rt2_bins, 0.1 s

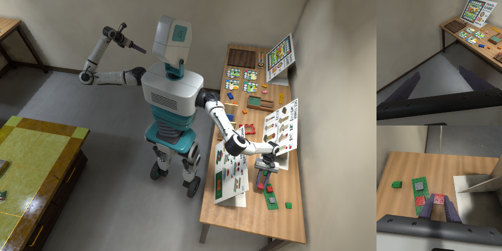R -114 -667 79, -49 -11 -87, -17 98 -3, 31. L 296 420 451, 65 -20 -73, -27 -96 1, 128. Base. Camera -803 -511 1391, 55 27 -80, 44 -90 0

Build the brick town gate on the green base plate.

0 123 115 129 129 130 141 255 128 128 128 128 128 128 0 128 128 128
